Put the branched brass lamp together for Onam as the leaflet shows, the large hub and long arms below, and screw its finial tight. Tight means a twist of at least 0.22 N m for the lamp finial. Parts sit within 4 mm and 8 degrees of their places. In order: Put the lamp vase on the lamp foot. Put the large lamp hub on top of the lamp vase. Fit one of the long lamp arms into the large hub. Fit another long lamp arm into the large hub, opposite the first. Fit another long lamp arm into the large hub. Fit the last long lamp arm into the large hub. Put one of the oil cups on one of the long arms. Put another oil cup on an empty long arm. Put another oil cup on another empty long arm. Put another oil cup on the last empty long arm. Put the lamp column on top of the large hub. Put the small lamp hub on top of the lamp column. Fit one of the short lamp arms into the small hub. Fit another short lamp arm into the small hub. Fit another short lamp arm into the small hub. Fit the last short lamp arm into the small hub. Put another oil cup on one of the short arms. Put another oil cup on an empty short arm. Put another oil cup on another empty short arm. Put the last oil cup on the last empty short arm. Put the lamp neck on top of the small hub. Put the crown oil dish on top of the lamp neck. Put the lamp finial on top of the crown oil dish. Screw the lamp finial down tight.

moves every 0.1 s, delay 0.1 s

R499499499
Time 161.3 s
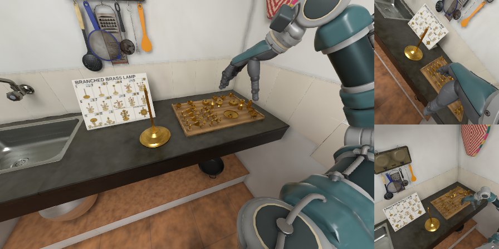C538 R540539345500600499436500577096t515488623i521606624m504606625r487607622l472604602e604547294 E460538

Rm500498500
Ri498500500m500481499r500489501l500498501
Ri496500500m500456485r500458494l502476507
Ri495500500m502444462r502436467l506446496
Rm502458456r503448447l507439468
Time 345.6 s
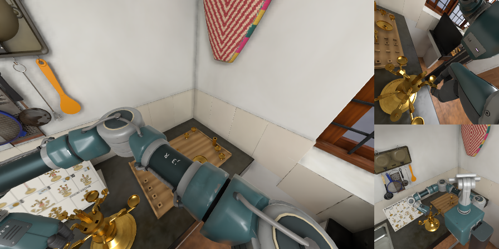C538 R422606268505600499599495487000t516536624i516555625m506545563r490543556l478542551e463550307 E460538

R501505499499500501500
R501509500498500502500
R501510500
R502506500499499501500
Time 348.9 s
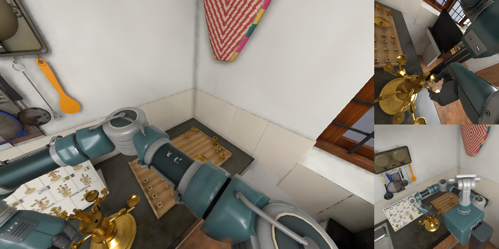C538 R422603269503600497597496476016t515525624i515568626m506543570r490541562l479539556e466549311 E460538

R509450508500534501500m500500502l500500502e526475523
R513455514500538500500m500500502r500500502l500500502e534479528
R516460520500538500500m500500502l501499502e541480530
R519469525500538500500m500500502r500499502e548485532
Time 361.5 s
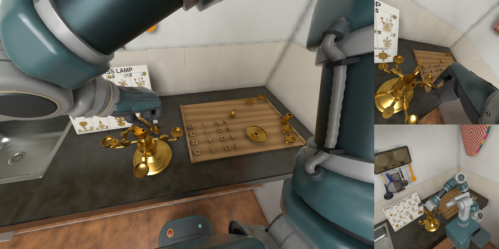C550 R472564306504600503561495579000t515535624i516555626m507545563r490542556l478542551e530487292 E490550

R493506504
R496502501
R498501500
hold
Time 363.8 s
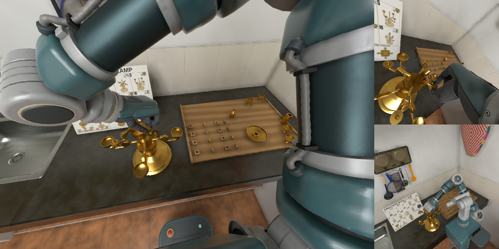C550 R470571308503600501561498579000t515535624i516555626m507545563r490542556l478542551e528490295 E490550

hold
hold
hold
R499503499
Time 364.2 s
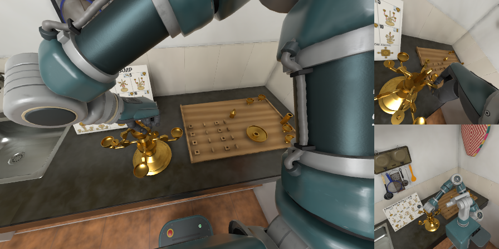C550 R470572308503600501561498579000t516535624i516555626m507545563r490543556l478542551e527490296 E490550

R498506499
R498508499
R498506499
hold
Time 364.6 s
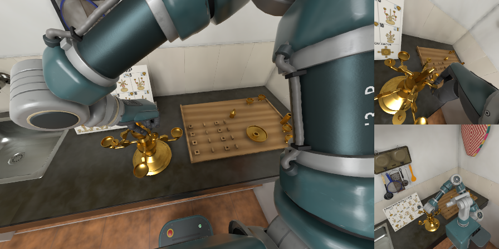C550 R469574308503600500561498579000t516535624i516555626m507545563r490543556l478542551e526491296 E490550

hold
hold
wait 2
Rt501508498i501491497
R499500499501500501500t501500500i500499500
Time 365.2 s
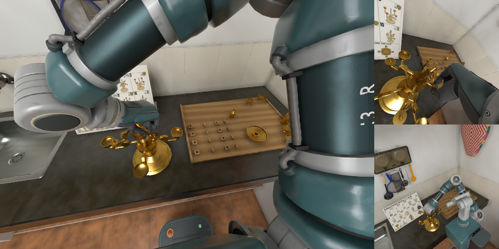C550 R469575308503600501561498579000t516535624i516555626m507545563r490543556l478542551e526492297 E490550

Rt500499500i500501500
Rt500498500i500501500
R500499498t500498500i500502500
R500497498t501498500i500502500
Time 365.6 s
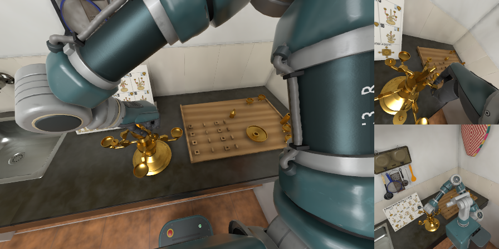C550 R469575308502600501561498579003t515533624i516557626m507545563r490543556l478542551e526491297 E490550

R500491498t500492500i499510499m500498503r500498503l501498502
R501484499499501499500t500487500i499515499m500499504r500497504l500499503
R510471502499503499500t499483500i499519500m500499507r500499505l501498506
R523464505500506499500t500482500i500519500m500500504r500499503l500499504e529487490
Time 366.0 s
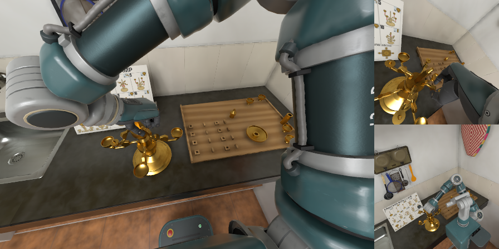C550 R470570308503600501562498579018t515523624i515568625m507544566r490541559l478541553e529489295 E490550

R543473510500510500500t500486500i500514500m500500506r500500502e544490492
R559491514500513500500t500493500m500500505r500500502l500500502e553498498
R567506517500515500500r500500502e557506502
R567514517500515500500r500500502e555510502
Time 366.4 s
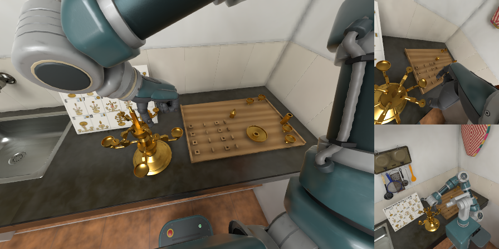C550 R485561312503600500571498570041t515508624i515584625m507544572r490540562l478540557e544487293 E490550

R565518516500516500500i500501500r500500502l500500502e553514501
R564520516500517500500r500500502e552518499
R564521516501517500500r500500502e551521497
R565521516501517500500l501499501e551523493
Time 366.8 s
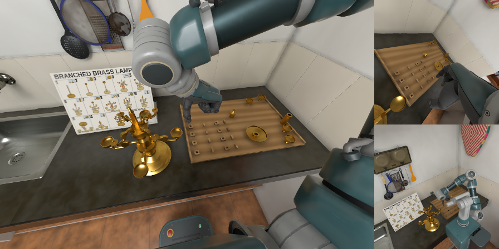C550 R515569320501600499586499551042t515508624i515586625m507544574r490540565l478540559e571495293 E490550

R565520516500518499500
R565520516500518499500
R564520516501518500500
R565520516501518500500e543531483
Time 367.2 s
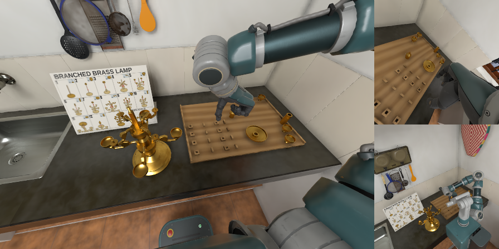C550 R538577326501600498595500531042t515508624i515586625m507544574r490540566l479539560e586503290 E490550

R565520517501519499500e540535484
R565520517501519499500e538542485
R565520517501518499500e536549485
R565520517501518499500e532551485
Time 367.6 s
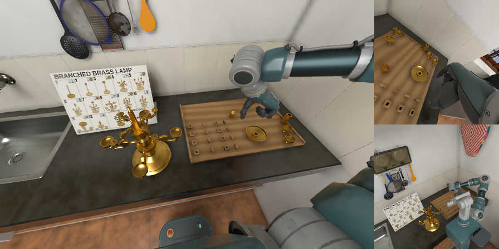C550 R568586334500600498600501502042t515508624i515586625m507544574r490540566l479539560e606522282 E490550

R566520517501518499500e525548486
R566520517501517499500e518538487
R565521516501516499500e512530490
R563522516501516499500
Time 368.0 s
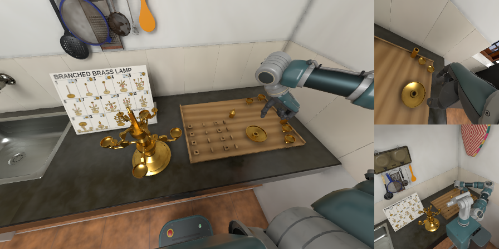C550 R592594340499600498598500481042t515508624i515586625m507544574r490540566l479539560e613536277 E490550

R560524515501515499500
R555526514501514499500
R545528512501511499500e497513510
R535529510501509499500e496514511
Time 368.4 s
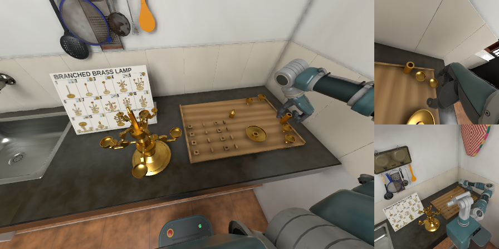C550 R616604346499600499592500461042t515508624i515586625m507544574r490540566l479539560e614542277 E490550

R523528506501507499500e496512510
R514525503502506499500e495505511
R506519501e496504509
R501513500501501499500e498507505
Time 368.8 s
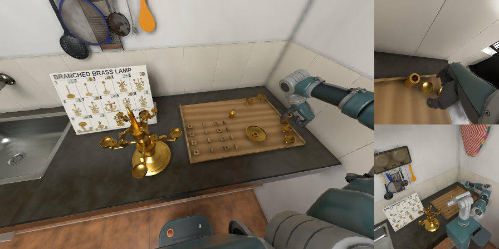C550 R628617348500600500587500450042t515508624i515586625m507544574r490540566l479539560e612546281 E490550

R499507499
R499504498
hold
hold
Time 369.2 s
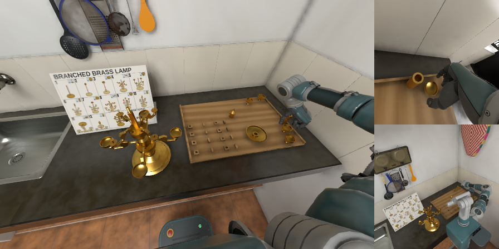C550 R628620349500600500587500450042t515508624i515586625m507544574r490540566l479539560e612548282 E490550

R499499499
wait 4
R499498499
hold
hold
hold
R499503498t500505500i500495500
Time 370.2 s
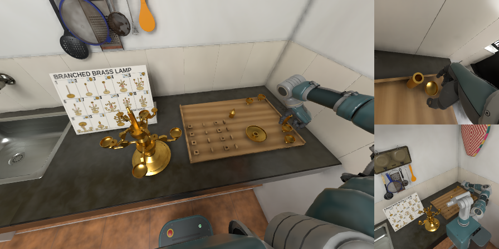C550 R628620349500600500587500450042t515508624i515586625m507544574r490540566l479539560e612548282 E490550

R499507498
R499510498i500495500
R499509499t500503500i500495500
R499505499t500503500i500495500
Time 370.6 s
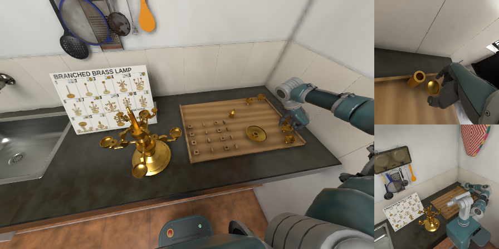C550 R628624349500600500587500450034t515513624i515580625m507544574r490540566l479539560e612549282 E490550

Rt500503500i500495500
Rt500504500i500495500
Rt500504500i500495500
Rt500504500i500495500
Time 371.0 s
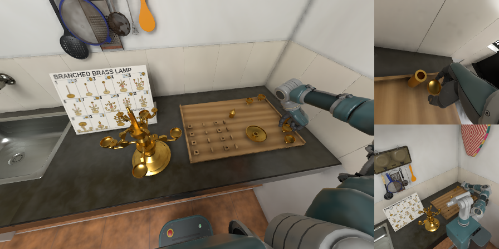C550 R628624349500600500587500450027t515517624i515574625m507544574r490540566l479539560e612549283 E490550

Rt500504500i500499500
Ri500496499l500500499
Rt501510498i501489498m500500498r500500498l500500498
Rt501516497i502483496m500500497r500500497l501500497
Rt501517496i502483496m500500497
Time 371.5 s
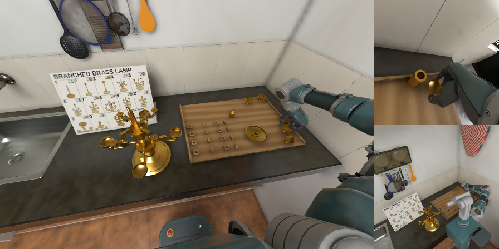C550 R628624349500600500587500450025t515518625i515573625m507544574r490540566l479539559e612549283 E490550

Rt501518497i502482496m500500497r500500497l501500497
Rm500500497r500500497
Rm500500497l500500497
R498495498m500500497r500500497
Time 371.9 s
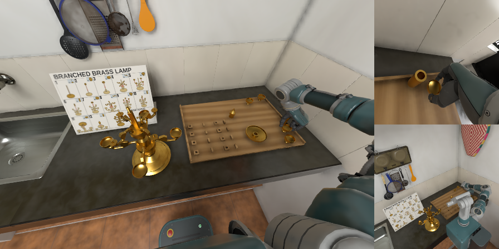C550 R628624349500600500587500450023t515519624i515572625m507544569r490540561l479539555e612549283 E490550

R498488498
R492475499500497500500m500500497r500501497l500501498
R480463499500491500500
R463456499500485500500m500500497
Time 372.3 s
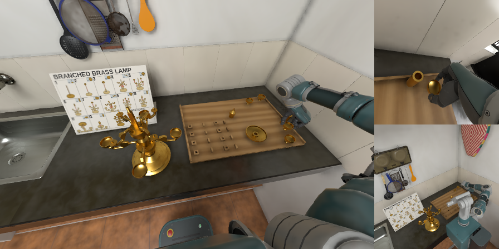C550 R626618349500600500588500453023t515519625i515572625m507544566r491541558l479539553e612548281 E490550

R449458499500482500500m500501498r499501499l500501499
R440463499500480500500
R436468500499479500500e495488507
R434471500499477500500m500500499r500501499l500501499e491486513
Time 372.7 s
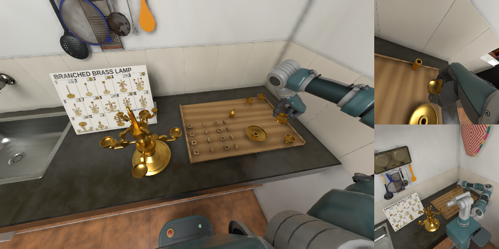C550 R602600349500600500598500481024t515519625i515572625m507545563r490542557l478541552e613544280 E490550

R433473500499477500500e488483516
R433474499499476500500
R434474498499476500500
R434474497500475500500
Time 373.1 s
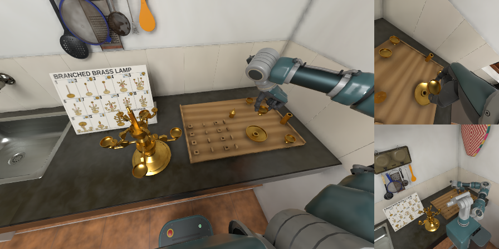C550 R579591349501600499600499510024t515519625i515572625m507545563r490542556l478541551e609538285 E490550

R433473496500475500500e479475519
R433473493500474500500e475468517
R434473490499474500500e473464514
R435473487499474500500e473465511
